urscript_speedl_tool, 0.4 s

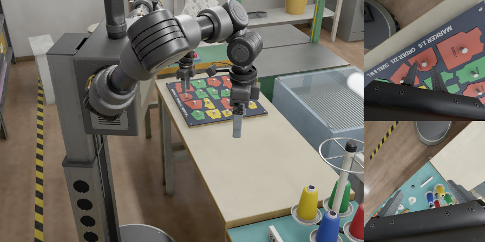R 145 599 940, 0 100 0, 23 0 97, 110. L 7 973 1827, 0 100 0, 45 0 89, 32. Base. Camera 1033, -1 54 84, 100 1 0

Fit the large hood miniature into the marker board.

speedl(in_tool([0.000, 0.000, 0.000, 0.00, 0.00, 0.00]), a=5) # right
rq_move(0) # right
speedl(in_tool([-0.139, -0.092, -0.102, 0.00, 0.00, 0.00]), a=5) # left
rq_move(180) # left
set_base([0.000, 0.000, 0.000])
